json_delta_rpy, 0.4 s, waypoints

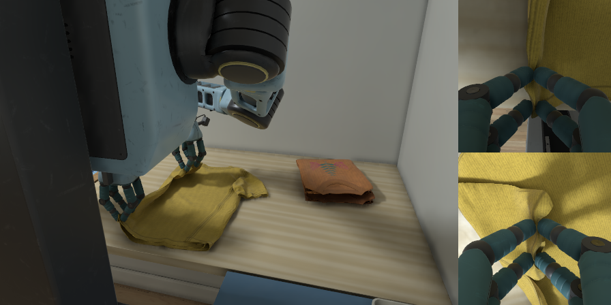R 495 44 61, 0 0 -100, -36 -93 0, 0, tips 18 -6 132, 19 10 132, -19 7 133, -19 -8 132. L 223 92 55, 0 0 -100, 4 -100 0, 0, tips 18 6 132, 19 -8 132, -19 -8 132, -19 8 132. Base. Camera -339 -333 465, 89 27 -38, 28 -96 -2

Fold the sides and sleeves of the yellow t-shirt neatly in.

{"right": {"position": {"x": -0.4, "y": -15.0, "z": 10.3}, "rotation": {"roll": 0.0, "pitch": 0.0, "yaw": -0.8}, "thumb": {"thumb_x": 0.0, "thumb_y": 32.8, "thumb_z": -23.9}, "index": {"index_x": 0.0, "index_y": -45.7, "index_z": -37.9}, "middle": {"middle_x": 0.0, "middle_y": -44.5, "middle_z": -39.7}, "ring": {"ring_x": 0.0, "ring_y": 43.0, "ring_z": -37.7}}, "left": {"position": {"x": 0.7, "y": -20.7, "z": 11.1}, "rotation": {"roll": -0.1, "pitch": 0.0, "yaw": 0.4}, "thumb": {"thumb_x": 0.0, "thumb_y": -30.8, "thumb_z": -22.7}, "index": {"index_x": 0.0, "index_y": 44.5, "index_z": -37.8}, "middle": {"middle_x": 0.0, "middle_y": 44.4, "middle_z": -38.8}, "ring": {"ring_x": 0.0, "ring_y": -41.7, "ring_z": -35.9}}, "base": {"forward": 0.2, "left": 0.0, "turn_left": 0.0}}
